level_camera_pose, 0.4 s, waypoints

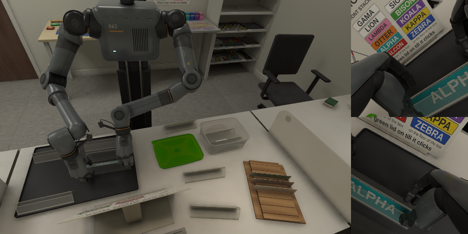R -331 773 464, 7 86 50, 23 48 -85, 24, tips 17 25 124, 25 63 124, 6 69 124, -13 41 61. L -185 746 495, -1 100 3, -27 -3 96, 60, tips 17 15 121, 25 -61 125, 6 -62 125, -14 -62 121. Base. Camera 814, 5 68 73, 100 -7 0
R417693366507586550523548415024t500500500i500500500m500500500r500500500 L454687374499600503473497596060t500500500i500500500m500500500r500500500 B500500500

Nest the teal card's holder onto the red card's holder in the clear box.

R418693365504579561521559422009t501507498i500497499m500497499 L442691370499600503474497597060i500499500
